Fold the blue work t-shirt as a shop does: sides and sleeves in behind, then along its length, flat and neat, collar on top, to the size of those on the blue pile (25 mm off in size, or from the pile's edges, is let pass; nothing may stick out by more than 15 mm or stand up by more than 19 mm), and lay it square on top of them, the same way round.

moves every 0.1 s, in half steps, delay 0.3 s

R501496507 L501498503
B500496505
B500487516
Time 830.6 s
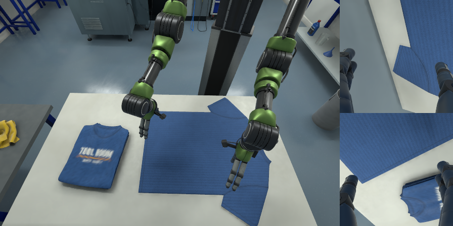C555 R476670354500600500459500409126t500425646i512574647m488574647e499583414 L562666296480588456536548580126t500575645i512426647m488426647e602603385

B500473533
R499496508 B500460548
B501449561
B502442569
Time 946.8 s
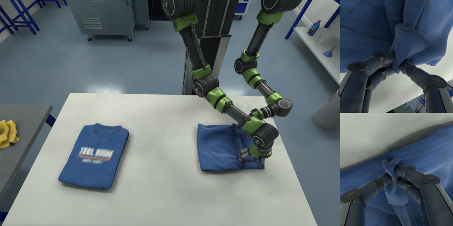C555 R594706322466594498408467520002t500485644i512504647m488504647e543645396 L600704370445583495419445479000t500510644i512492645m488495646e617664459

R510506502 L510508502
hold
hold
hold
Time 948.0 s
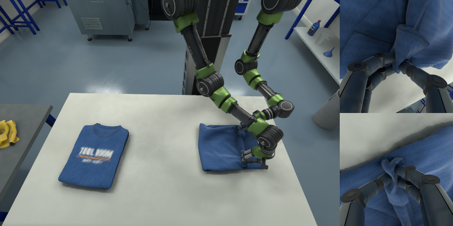C555 R597709322463593497409464520002t500485644i512504647m488504647e548641394 L604708370445584494419446480000t500510644i512492645m488495646e617664457

hold
R500498500499500491500t500514494i500487493m500487493 L499498502500500485500t500485493i500510496m500512494
R502498501500500480500t500506498i500499497m500499497 L499498502499500471500t500496497i500501499m500501498
R502498501499500471500t500495501i500514499m500513499 L501498503498500460500t500510500i500489501m500487500
R503498503499500467500t500490502i500519500m500519500 L501498503497500455500t500515501i500485501m500482500
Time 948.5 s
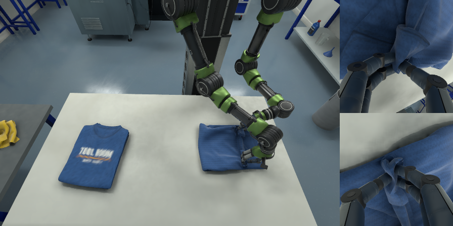C555 R597709322463593497409464520002t500485644i512504647m488504647e547641394 L604708370446584494419446480000t500510644i512492645m488495646e617664457

R503498503499500467500t500488502i500519500m500519500 L501498503498500454500t500517502i500484501m500481501
R503500503499500467500i500512501m500512500 L501498503498500454500t500509501i500491500m500489500
R504500502499500467500t500497500i500504500m500504500 L501498503498500454500i500496500m500496500
R504498502500500465500 L501500503498500454500
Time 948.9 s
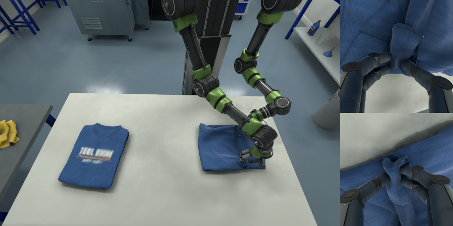C555 R598709322476597497405477520021t500480645i512517646m488517647e543644396 L605708370463593494409463480020t500519645i512482646m488483646e616663460

R504498502500500465500t500501500 L502500501498500454500
R504498502499500467500m500499500 L502500501498500454500
R507502503498500469500 L508502501498500460500
R513502501498500473500 L512504503499500467500
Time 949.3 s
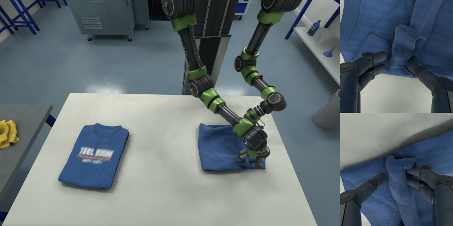C555 R599709322494600497402495520033t500474645i512524646m488525647e538648399 L606708371487599494403486480033t500525645i512476646m488475646e617663463

R516504503500500476500 L516506503498498473500
R519504502499500478500 L519506502499500478500
R524504504499500482500 L523506501498500484500
R529502504 L527504503
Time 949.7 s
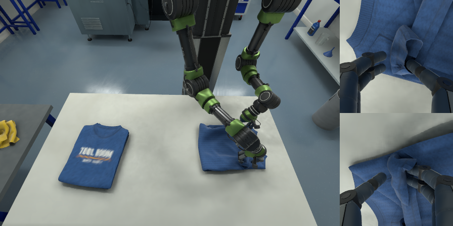C555 R601709322510599496403511520032t500475646i512524646m488524647e533651401 L607709371509599493402507480033t500525645i512476646m488475646e618663464

R533500504 L529502504
R536500502 L532502503
R536500502 L532502501t500499500
R537500501500500500500 L530502500
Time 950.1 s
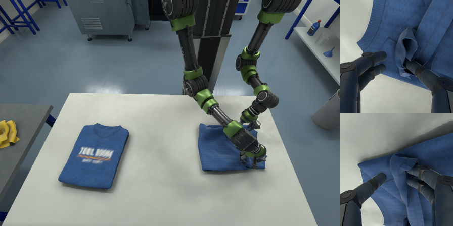C555 R605710322519598496404519520032t500475646i512524646m488524647e533652402 L611710371517598492403515480033t500525645i512476646m488475646e619663464

R536500502 L530500500
R536500502 L530500502
R534500502 L530500502
R534500502 L530500502
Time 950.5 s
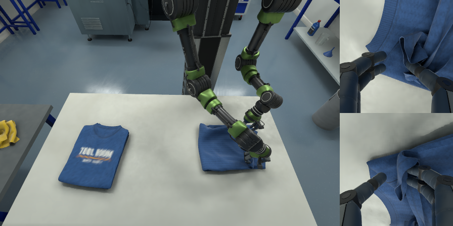C555 R611710322519598496404520520032t500475646i512524646m488524647e536650400 L616710371517598492403515480032t500525645i512476646m488475646e618663464

R534500502 L530500500
R537498501 L530500500
R534500502 L532500501
R534498502 L530500502
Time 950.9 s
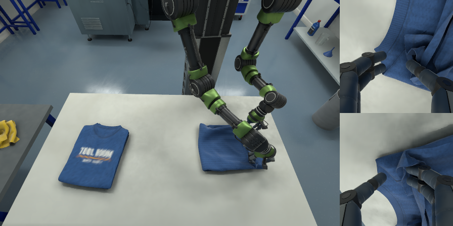C555 R617710322519598496404519520032t500475646i512524646m488524647e539648398 L621711371517598492403515480032t500525645i512476646m488475646e617663464

R530492502 L528492501500500500500
R523484501 L523484501501500503500
R519476502 L519476502500500504500
R514472502 L517472501499500506500
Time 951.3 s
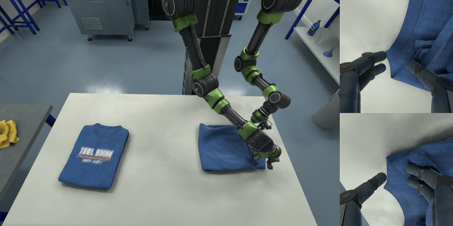C555 R622711322519598496404519520032t500475646i512524646m488524647e543645396 L626711370517598492403515480032t500525645i512476646m488475646e617663463

R512464503 L513466501501500509500
R510458502 L511458500502500512500t500501500
R508452501 L508452501501500513500
R506452501 L507450503501500513500
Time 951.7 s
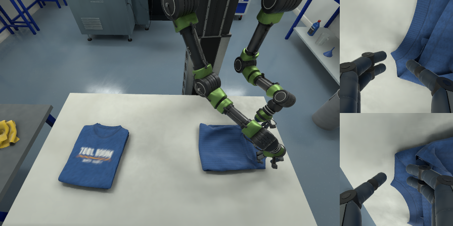C555 R626707322519598496404520520032t500475646i512524646m488524647e545643395 L629708370514599492403512480032t500525645i512476646m488475646e616663461

R502462501 L504462502500500511500
Lt500499500
L499490502
hold
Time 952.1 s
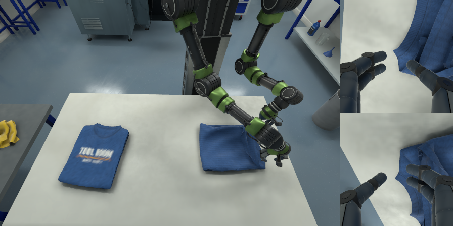C555 R627701322519598496404520520032t500475646i512524646m488524647e545643395 L631701370507599492402506480033t500526645i512476646m488475646e617664458

hold
hold
Lt500499500
hold
L499500502
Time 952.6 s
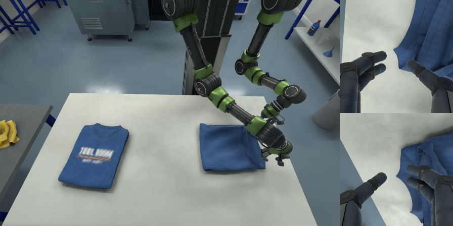C555 R627699322519598496404520520032t500475646i512524646m488524647e545643395 L631699370505600493402504480033t500525645i512476646m488475646e617664457

L504500502t500499500
L508504501501500503500
L514506502500500504500
L518510503499500506500t500499500
L523510503499500506500
L523512503499500506500
L524512504499500506500
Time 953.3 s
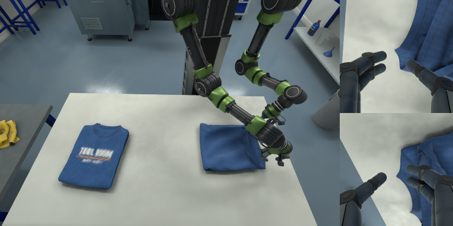C555 R627699322519598496404520520032t500475646i512524646m488524647e545643395 L632700370504600493402502480032t500525646i512476646m488475646e617664457

L524514504499500506500
L524514504499500506500
L523514503501500507500
L521516502501500507500
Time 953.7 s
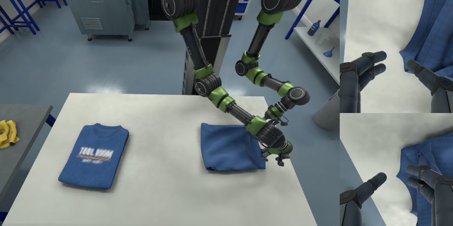C555 R627699322519598496404520520032t500475646i512524646m488524647e545643395 L636702371500600493402499480032t500525646i512476646m488475646e617664455

L518514503
L514510502500500504500
L510506502
hold
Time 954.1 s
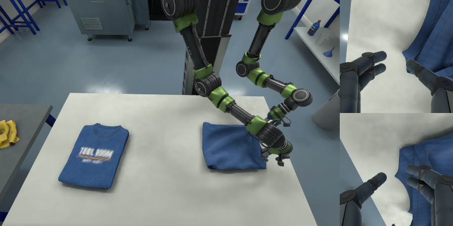C555 R627699322519598496404520520032t500475646i512524646m488524647e545643395 L640704371496600493402495480032t500525646i512476646m488475646e618664454

hold
hold
hold
L497498503t500502499i500498500m500499500
